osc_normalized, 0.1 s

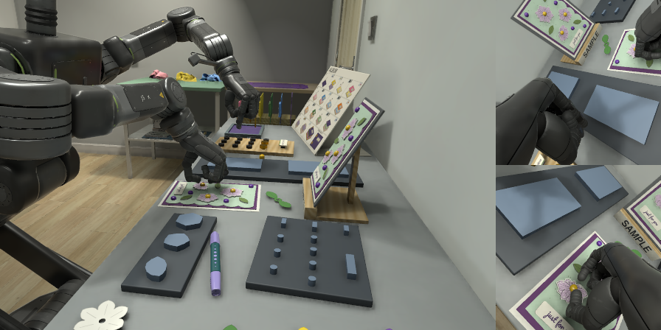R 452 -65 12, -13 3 -99, 93 36 -11, 6, tips 18 32 106, 18 62 108, 7 43 74, -10 40 66, -21 40 59. L 503 138 113, 0 -1 -100, -82 57 -1, 0, tips 21 -44 80, 18 -46 124, 7 -44 75, -10 -40 66, -22 -39 60. Base. Camera 644 -815 325, -11 94 -32, 99 13 3

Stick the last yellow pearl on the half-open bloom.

[0.007, -0.001, -0.002, 0.000, 0.000, 0.000, 0.87, 0.000, 0.000, 0.000, 0.000, 0.000, 0.000, 0.000, 0.000, 0.000, 0.000, 0.000, 0.000, 0.000, 0.000, 0.000, 0.000, 0.000, 0.000, 0.000, 0.000, 0.000, 1.00, 0.000, 0.000, 0.000, 0.000, 0.000, 0.000, 0.000, 0.000, 0.000, 0.000, 0.000, 0.000, 0.000, 0.000, 0.000, 0.000, 0.000, 0.000]
